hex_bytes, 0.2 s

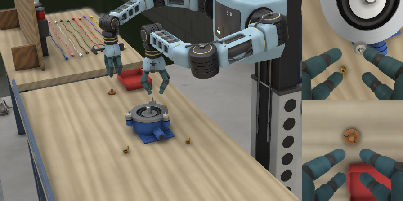R -212 807 2034, 0 100 0, -33 0 94, 17, tips 19 -17 131, 19 17 131, -19 17 131, -19 -17 131. L -32 779 1763, 0 100 0, -100 0 7, 27, tips 19 21 131, 19 -22 131, -19 -22 131, -19 21 131. Base. Camera 907, -3 42 90, 100 6 0

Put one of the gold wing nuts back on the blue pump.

7FF804801800800800D7B8008008008008008008008008008008008006237608A37FD80E71EC1A800800800800800800800800800800800800800800800
